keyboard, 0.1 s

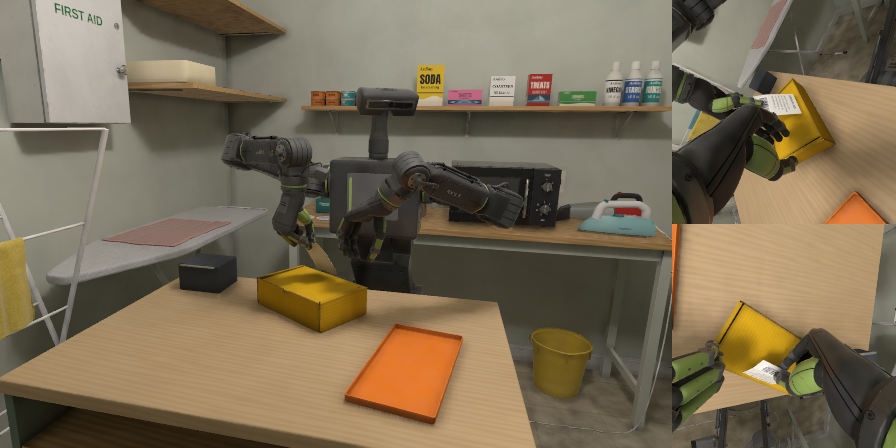R -63 279 1042, 44 78 43, -63 62 -47, 0, tips 15 38 124, 17 49 125, 6 44 64, -10 42 57, -22 41 52. L 63 284 982, -12 98 -12, 75 1 -66, 33, tips 15 -23 124, 21 -71 125, 4 -71 125, -13 -72 122, -28 -73 109. Base. Camera 445, 0 21 98, 100 -1 0

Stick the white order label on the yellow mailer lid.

L> a1
